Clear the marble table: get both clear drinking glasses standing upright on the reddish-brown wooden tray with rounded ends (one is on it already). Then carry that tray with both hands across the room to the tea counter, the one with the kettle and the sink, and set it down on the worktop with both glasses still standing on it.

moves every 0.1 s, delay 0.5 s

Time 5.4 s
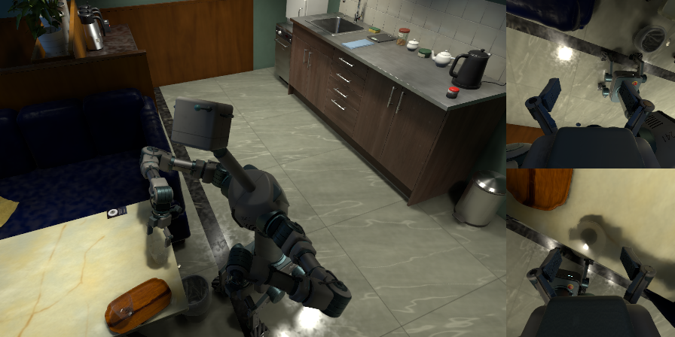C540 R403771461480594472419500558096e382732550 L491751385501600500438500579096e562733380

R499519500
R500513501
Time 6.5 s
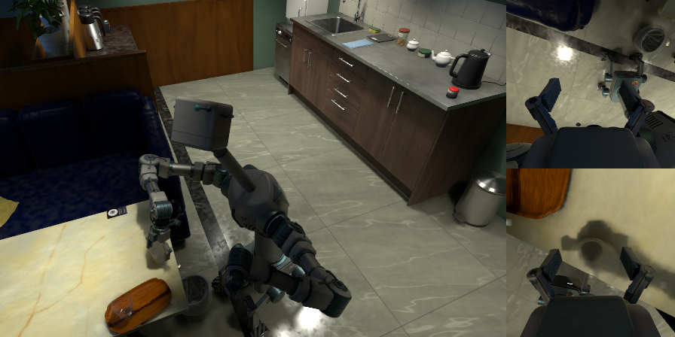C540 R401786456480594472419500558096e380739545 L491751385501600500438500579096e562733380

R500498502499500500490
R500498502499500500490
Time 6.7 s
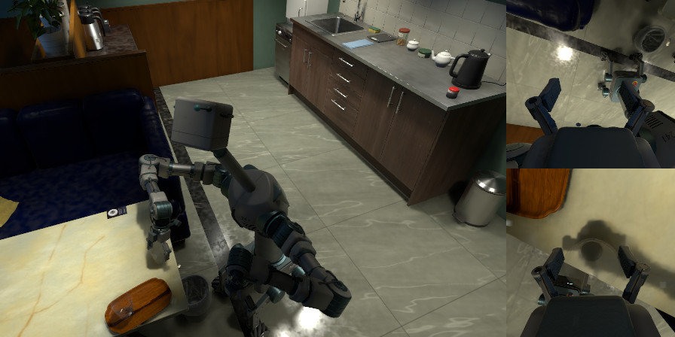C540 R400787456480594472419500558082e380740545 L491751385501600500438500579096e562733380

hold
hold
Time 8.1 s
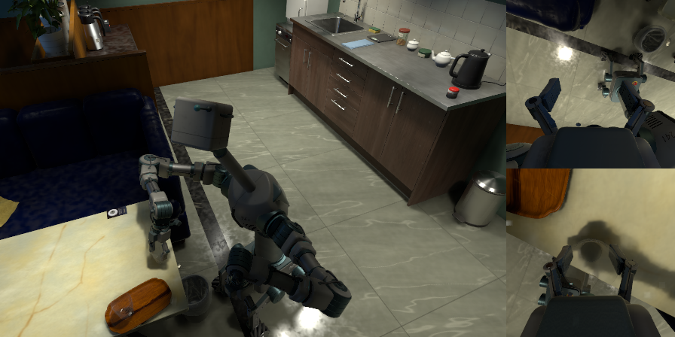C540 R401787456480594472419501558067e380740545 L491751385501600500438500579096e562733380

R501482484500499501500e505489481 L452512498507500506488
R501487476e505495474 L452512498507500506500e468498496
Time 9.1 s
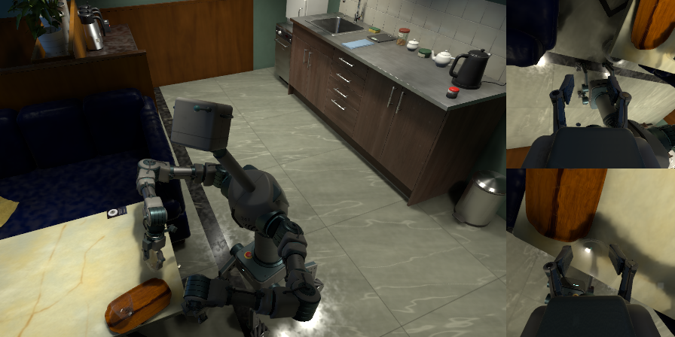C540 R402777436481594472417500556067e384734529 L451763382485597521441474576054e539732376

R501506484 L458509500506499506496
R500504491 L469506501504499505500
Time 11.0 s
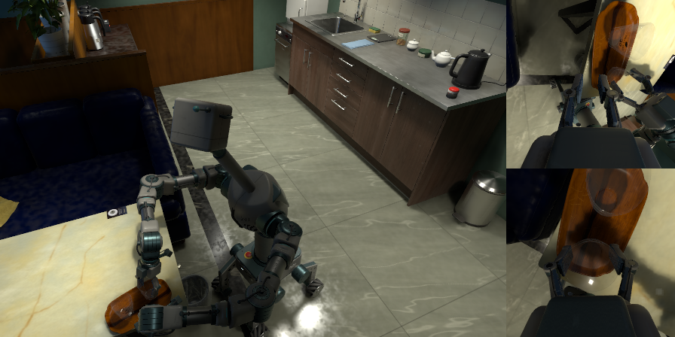C540 R402781412482594471415500553067e393736506 L413772380469587539447450568026e507740379

R500500501
hold
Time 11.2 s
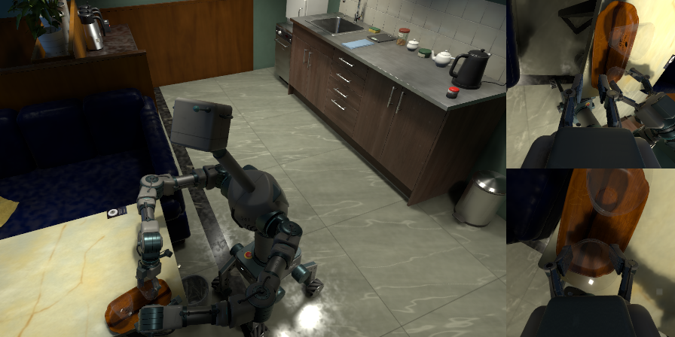C540 R402781412482594471415500553067e393737506 L413772380469587539447450568026e507740379

hold
hold
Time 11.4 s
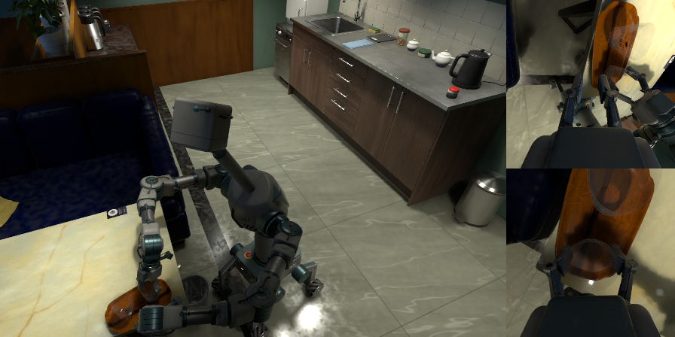C540 R402785411482594471415500553068e393738505 L413773380469587539447450568026e507740379

R500496501
R500490501
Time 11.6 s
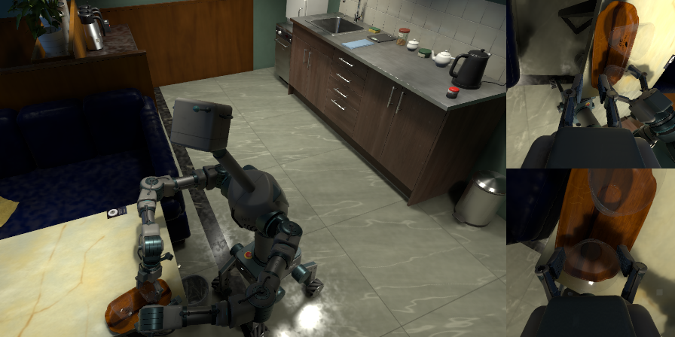C540 R402785411482594471415500553089e393739505 L413772380469587539447450568026e507740379

R501482501
R501472502e505488498
R499466502e506486498
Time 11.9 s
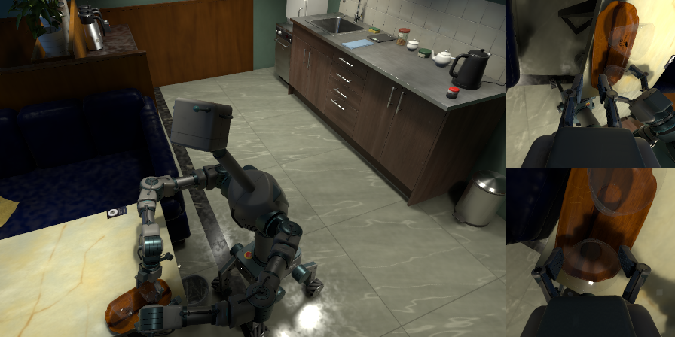C540 R402786411482594471415500553089e393739505 L413772380469587539447450568026e507740379

R493472505499502496500e501493503
R488481510498503492496
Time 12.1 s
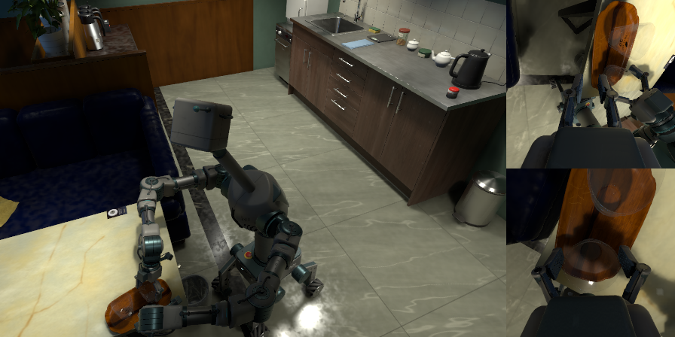C540 R402785411482594471415500553089e393739505 L413773380469587539447450568026e507740379

R480491515498505488500
R475499517498506485480
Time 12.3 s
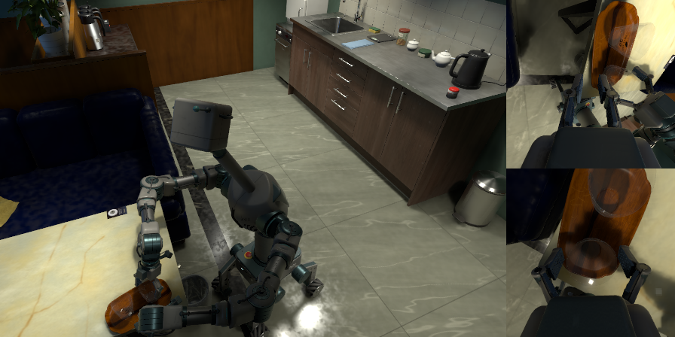C540 R402781411482594471415500553089e393738505 L413772380469587539447450568026e507740379

R474501518497507484500
R474501518497507484473
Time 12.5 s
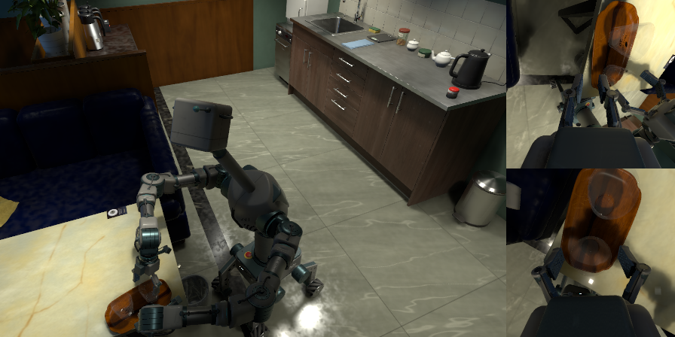C540 R402773411483594471415501553089e394734505 L413772380469587539447450569026e507740379

R474501518497506484500
R474501518497506483472
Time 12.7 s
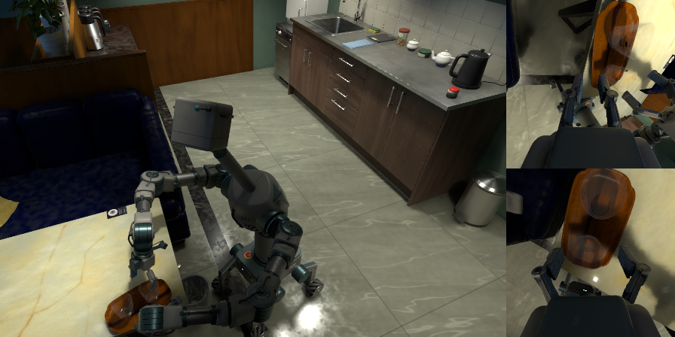C540 R400771413487595470417505555089e393733508 L413772380469587539447450568026e507740379

R474501518498507484500e493515510
R476501517498507485483e495511509
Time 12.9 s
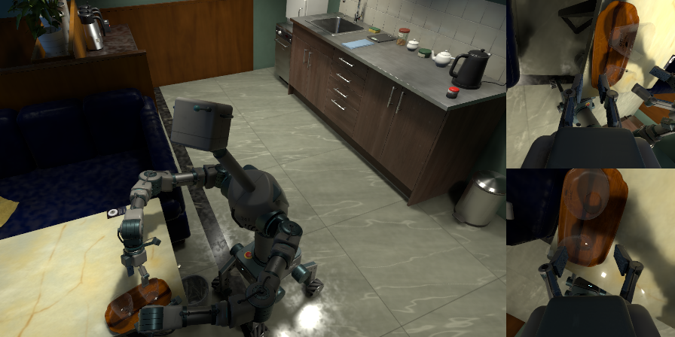C540 R393771417499595469421518559071e390736512 L413773380469587539447450568026e506740379

R482500514498505488500
R488498510498503492500
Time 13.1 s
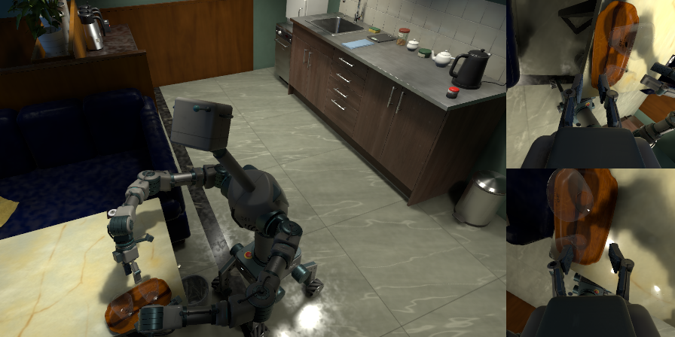C540 R387771421509594467427529562054e387739516 L413772380469587539447450568026e507740379

R495499505
hold
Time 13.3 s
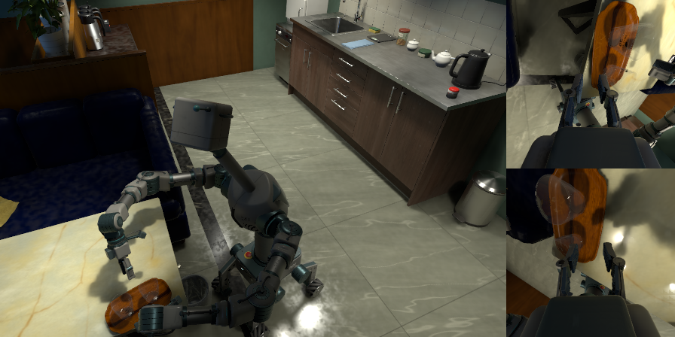C540 R381772425519591464435539565035e384743520 L413772380469587539447450568026e507740379

hold
R501498501
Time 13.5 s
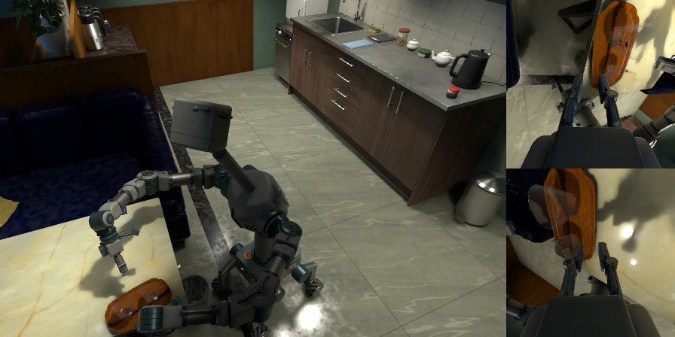C540 R376772428527588462443547567026e383745523 L413772380469587539447450568026e507740379

R501500501 L501499502
R503505499 L498504504
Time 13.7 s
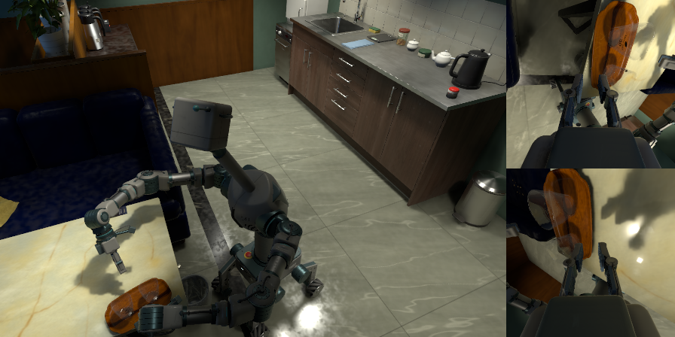C540 R374772429530587461446550568026e382747525 L413772380469587539447450569026e507740379

R506511496 L495511508
R510521491 L490521513500501500500
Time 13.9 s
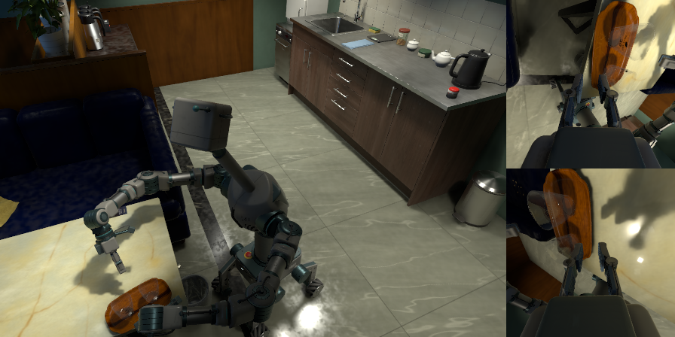C540 R373772429531587460446550568026e382747525 L413772380469587539447450568026e507740379

R513529488501501499500 L487529517e486514503
R513531487 L486532518500501501500e485514503
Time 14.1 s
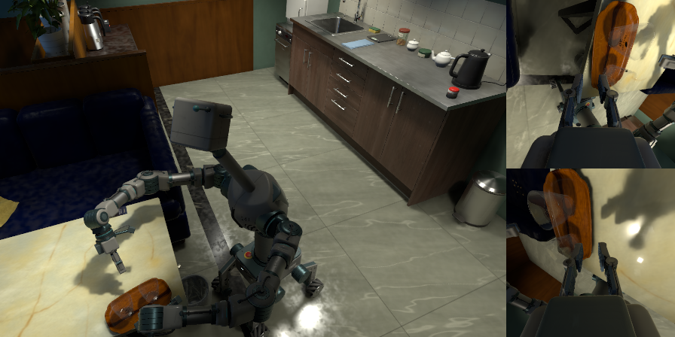C540 R373772430531587460446550568026e382747525 L413772380469587539447450569026e507740379

R512528489 L488529516500501501500e486516503
R510521492 L492523513e487514503
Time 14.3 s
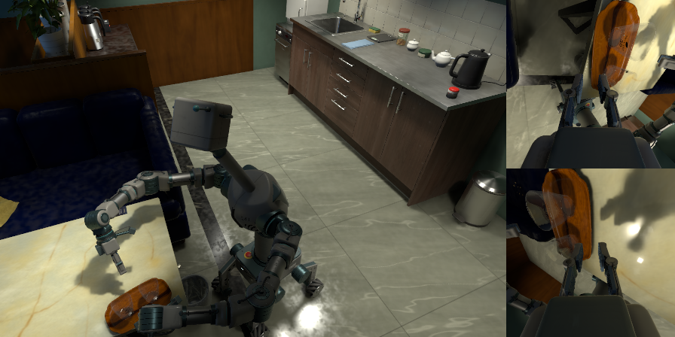C540 R374774429530587460446550568026e382747525 L412774381469587539447450568026e506740379

R507517494 L494519511500501500500e489511504
R505511496 L496511507
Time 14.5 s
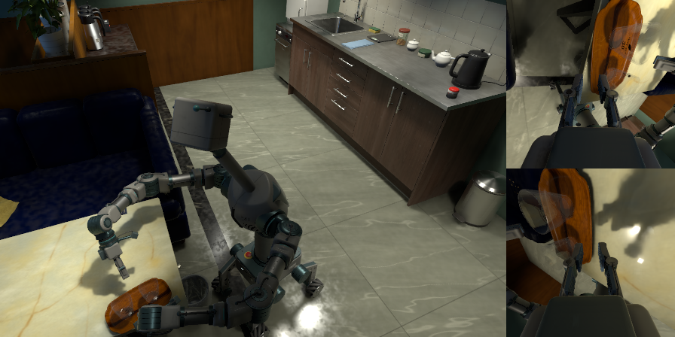C540 R376779426531587461446550568026e382750524 L409780384470587540447450569026e505742379

R503507499499500500474 L499507504500500500474
R503504499 L499503503
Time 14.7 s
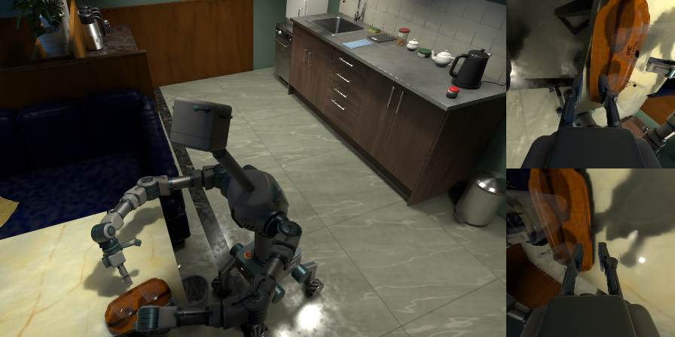C540 R379787423531587461447550569026e383753522 L406787388470587540448450569026e503745380

R503504498500500500500
R501500499 L499501502
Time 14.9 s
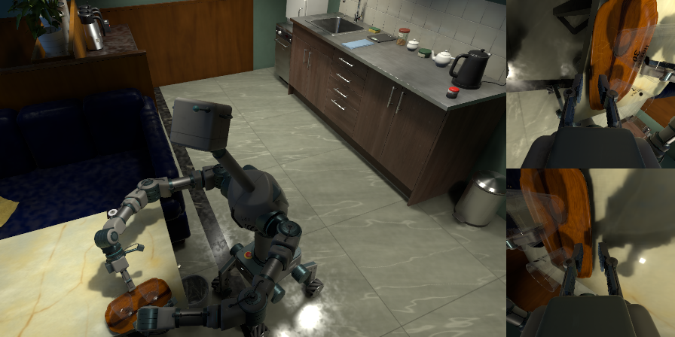C540 R381791421531587461447550569026e383756520 L404792390470586540448450569026e501748380

R501500499 L499500503
hold
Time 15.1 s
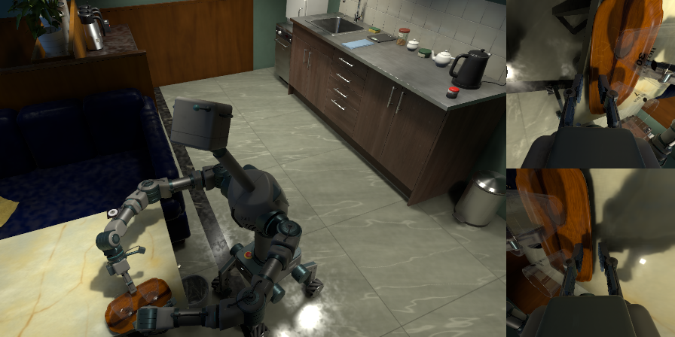C540 R381793421531587461447550569026e383757520 L404795391470586540449450570026e500749380

hold
R502499499 L499498503
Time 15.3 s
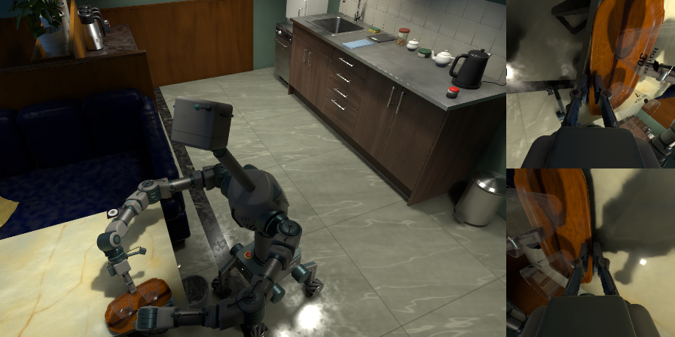C540 R382794420531586460447550568006e383758520 L403795392470586541449450569007e500749380

R502497499 L499496503
R503490500 L500490504
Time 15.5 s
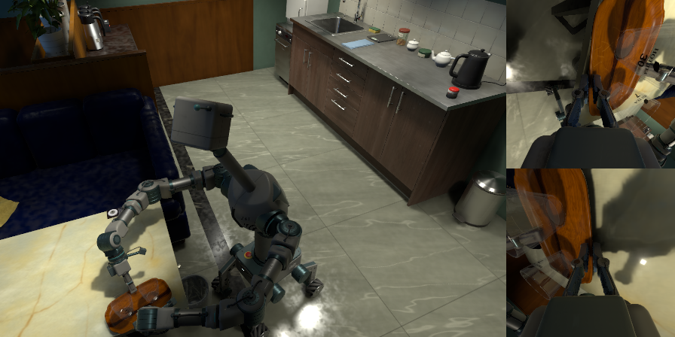C540 R382794420531586460447550569006e383758520 L403795392470586541449449569006e500749380

R504482501 L502481505
R507469503 L505469507
R510461505e502481497 L508461510
R513454507e503477498 L510454512e502480502
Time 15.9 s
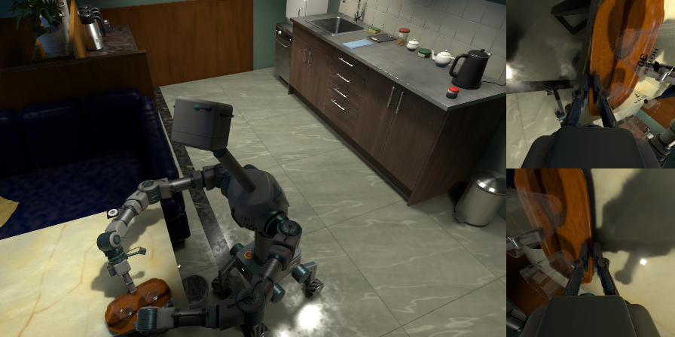C540 R382794420531586460447550569006e383758520 L403795392470586541448449569006e500749380

R514449508e503477498 L511449513e502478505
R514446508e505476497 L511447514e501477505
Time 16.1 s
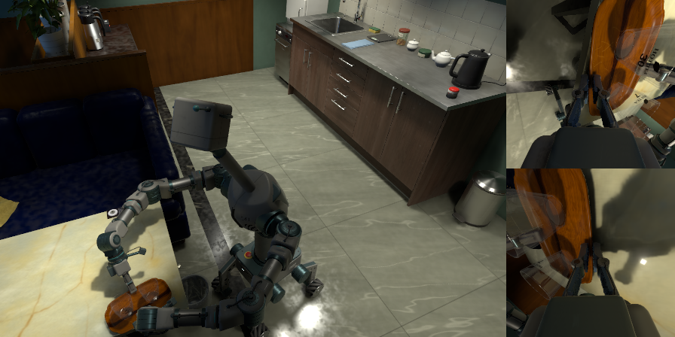C540 R382793420531586461447550569006e383757520 L403795392470586541448449569006e500749380

R514448508e506477495 L511448514e500479506
R515448508e507476496 L511448514e499479506
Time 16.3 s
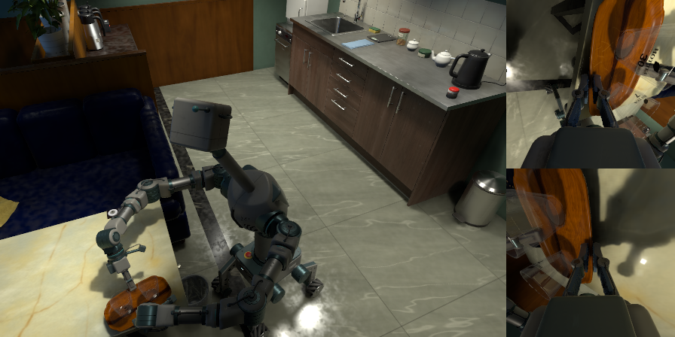C540 R383788421531587460447550569006e383755520 L404789392470586540448450569006e501747380

R515447508 L512447515e498479509
R515447508 L512447515e497479510
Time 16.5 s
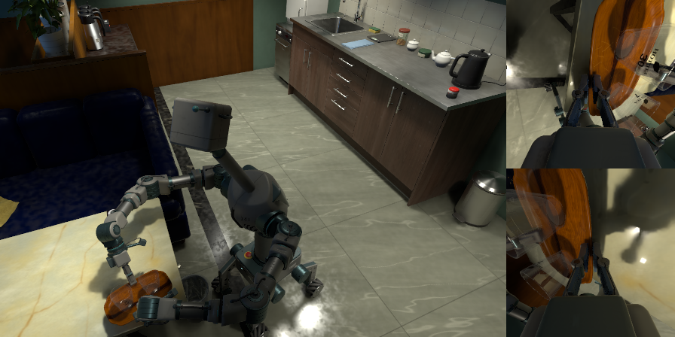C540 R385779422531587461447550569006e383750522 L406780394470586540448450569006e503742380

R515448507 L511449514501501500500e496479511
R514453506 L510453514
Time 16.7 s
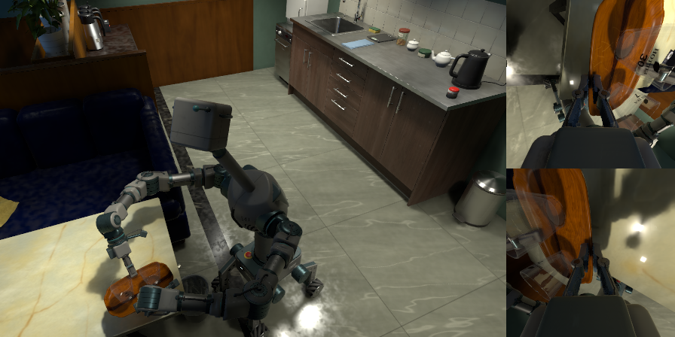C540 R387771424530587461447550569006e383744522 L408772395470587540448450569006e505737381

R513459506 L509459513
R510471504 L506471512
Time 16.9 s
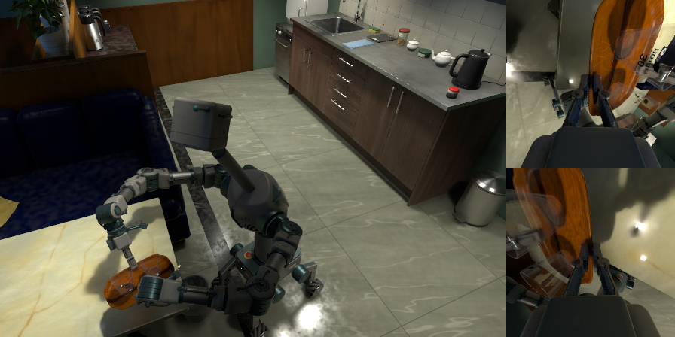C540 R390758427530587461447550569006e384739523 L411759398470587540448450569006e506732382

R507481501 L503482509
R505489499 L501490507
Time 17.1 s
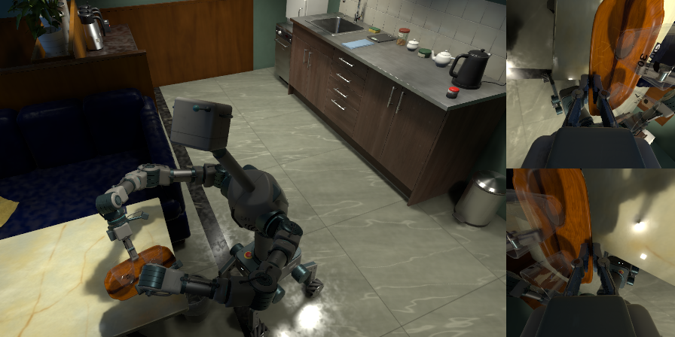C540 R392748429531587461447549569006e386733523 L414749400470587540448450569006e507727383

R504494499
hold
